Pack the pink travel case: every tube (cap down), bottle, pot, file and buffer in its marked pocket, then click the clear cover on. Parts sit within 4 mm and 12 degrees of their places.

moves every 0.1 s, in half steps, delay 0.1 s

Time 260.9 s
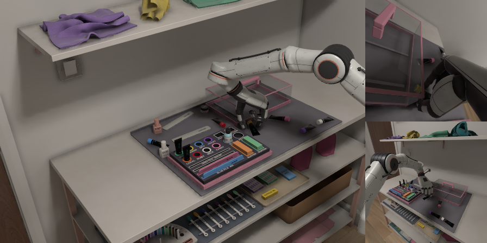C532 R561721605502600500598498520019t521537677i522593679m509562605r486557594l470556584e608627535

Rt500506499i500492499
Rt500507499i501492499
Rt500506500i501493500
Ri500495500
Rt500503499i500497499
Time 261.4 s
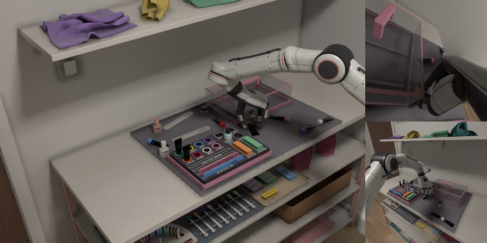C532 R561721605502600500598498520009t521542677i523583679m509562605r486557594l470556584e608627535

Rt501511497i502490496m500500497r500500497l500500498
Rt502518494i503484493m500499495r500500496l501500496
R504500498t502521493i503483493m500500495r500500496
R503488499t502522494i503482494m500500495r500500496l501501496
R502470497500496500500t502521494m500500495r500500496l501501497
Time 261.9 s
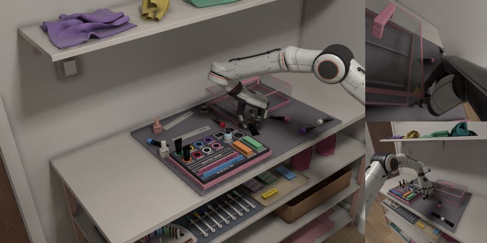C532 R561721604502600500598498520006t521544676i523580677m509562600r486557590l470556580e608627535

R502442489500482500500m500500496r500501496l501501497
R501422482500466500500i503481493m500500496r500501496l500501497
R495412490500454500500m500500496r500501496l500501497
R486412503501452498500
R477418526501460498500m500501496r500501497l500501497
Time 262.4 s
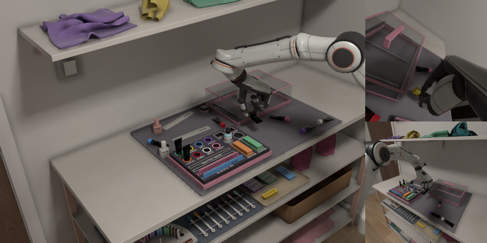C532 R560703602502600501589498546006t521544676i523581678m509562593r486558583l470558575e614615528

R470428545500466500500
R470452561502458501500m500501497r499502498
R471478567502450501500
R478508557502454501500
R484530542502464504500m500501499r500502498
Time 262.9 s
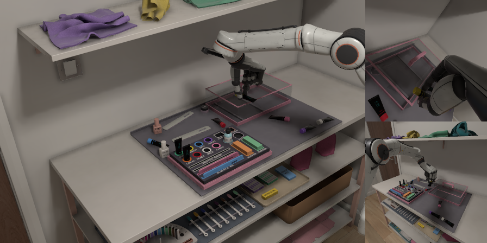C532 R552691617503600501563497578006t521544676i523581678m509563589r486560581l469559573e617612527

R493538524502480504500
R499530509502492504500
R500516500
hold
hold
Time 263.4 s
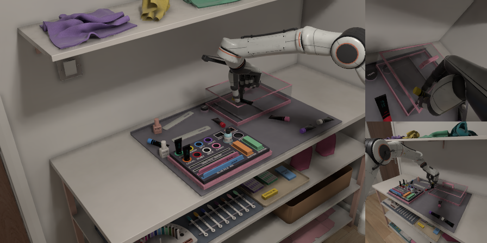C532 R550698621502600501551498586007t521544676i523581678m509564589r486561579l469559572e618612529

hold
Rt502515496i502486495
Rt501505499i501495499
Rt500499500i500501500
Rt500499500i500501500
Rt500498500i500502500
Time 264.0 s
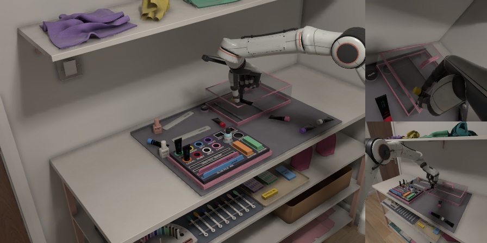C532 R550698621501600502552498586009t521543677i523582679m509564589r486561579l469559572e618612529

Rt500498500i500502500
Rt500495500i499507500m500499502r500499502l500499502
Rt500493500i498511499m500500503l501497504
Rt500496500m500498510r500497508l501497507
Rt501500500m500499506r500498505l501499504
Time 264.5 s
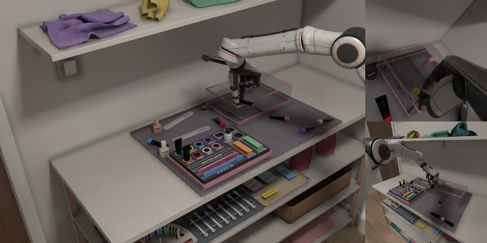C532 R550698621501600502552498586020t521536677i522591678m509564591r486560582l469557575e618612529

Rt500502500m499499509r500496506l500500503
Rm499500508r500497505l500500502
R504494498t500501500l500500502
R511472497496504502500r500500503l501500502
R522452495491512506500m500500502r500501502l501500502
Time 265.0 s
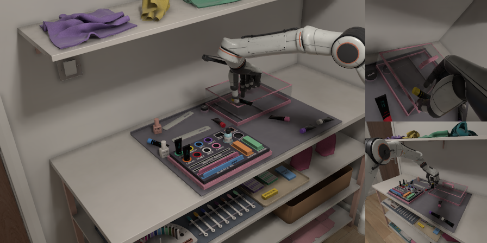C532 R551697621501600501552498585019t521538677i522595678m509562604r486555591l469556581e618612529

R551464489481528516500l501500502
R581496481468544525500r500501502l500500503
R591514480464552532500
R586516477466554538500
R577518474471552541500
